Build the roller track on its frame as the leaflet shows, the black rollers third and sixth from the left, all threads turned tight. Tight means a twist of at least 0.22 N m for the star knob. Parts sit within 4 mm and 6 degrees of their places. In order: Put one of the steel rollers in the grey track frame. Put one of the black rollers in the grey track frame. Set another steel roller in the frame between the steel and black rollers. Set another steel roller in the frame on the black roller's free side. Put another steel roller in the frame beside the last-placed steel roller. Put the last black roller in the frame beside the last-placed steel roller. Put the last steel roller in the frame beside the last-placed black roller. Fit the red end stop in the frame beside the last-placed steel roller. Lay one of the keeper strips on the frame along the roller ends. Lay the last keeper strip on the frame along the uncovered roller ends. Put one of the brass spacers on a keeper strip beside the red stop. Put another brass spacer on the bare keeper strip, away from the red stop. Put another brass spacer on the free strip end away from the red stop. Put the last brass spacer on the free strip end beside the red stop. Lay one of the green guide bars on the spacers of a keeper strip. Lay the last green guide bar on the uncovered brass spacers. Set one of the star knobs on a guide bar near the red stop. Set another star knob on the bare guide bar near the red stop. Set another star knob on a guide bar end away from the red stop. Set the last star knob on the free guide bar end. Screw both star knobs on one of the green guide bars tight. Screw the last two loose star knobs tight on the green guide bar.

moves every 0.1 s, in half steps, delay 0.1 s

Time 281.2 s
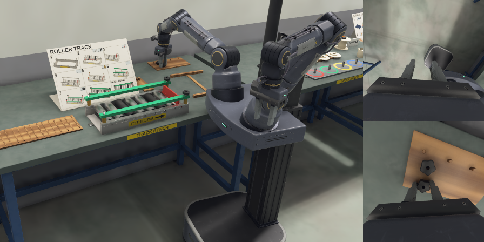C530 R486741843500600500559500581032e509649775 L577668547500600500432500574043e634603600

R484438430e486426442
R477448411
R473458403500502500500
R473466399
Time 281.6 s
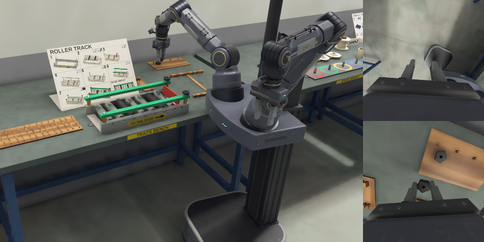C530 R482729828500600501559500581032e507633761 L577668547500600500432500574043e634603600

R473472397
R473476397
R473478397
R473478397498502500500
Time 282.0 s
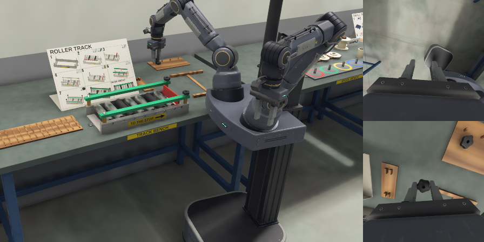C530 R476723805500600501559500580032e509620747 L577668547500600500432500574043e634603600

R473480399
R473482397e510470442
R473482397e508474444
R471482399
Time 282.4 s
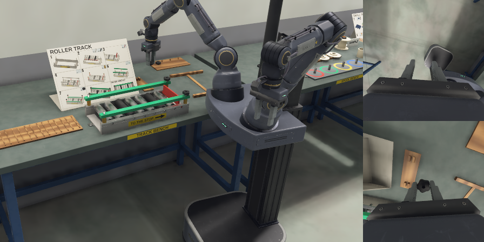C530 R470720785500600500560500580032e511615737 L577668547500600500432500574043e634603600

R471484397
R473486395
R473486397
R471486397
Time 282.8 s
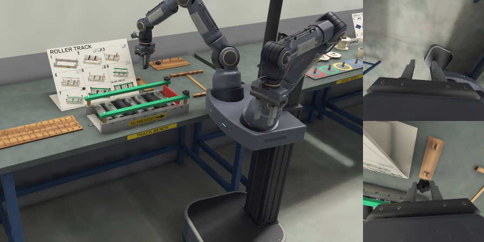C530 R463716760500600500560500580032e515609724 L577668547500600500432500574043e634603600

R473486397
R473486395
R471488395500500500500
R471488397
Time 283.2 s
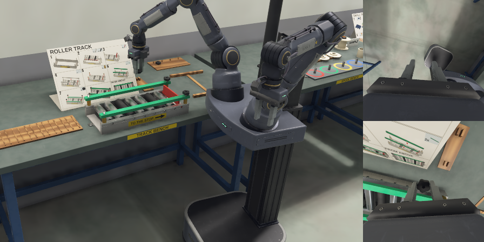C530 R456713737500600500560500580032e515608714 L577668547500600500432500574043e634603600

R473488399
R473488399
R471488397
R471490397e492518442
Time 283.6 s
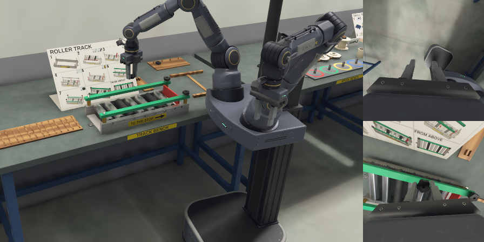C530 R450711714500600501560499580032e514610703 L577668546500600500432500574043e634603600

R471490397
R471488399
R469488397498498500500
R469490397
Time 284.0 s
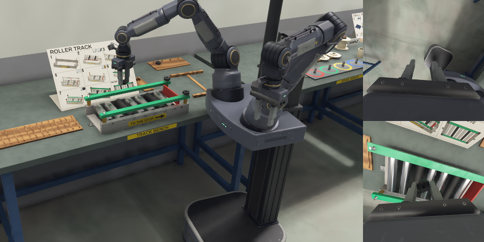C530 R443709691500600501560499580032e512615691 L577668546500600500432500574043e634603600

R469490397
R469488399
R469490399500498502500
R469490399
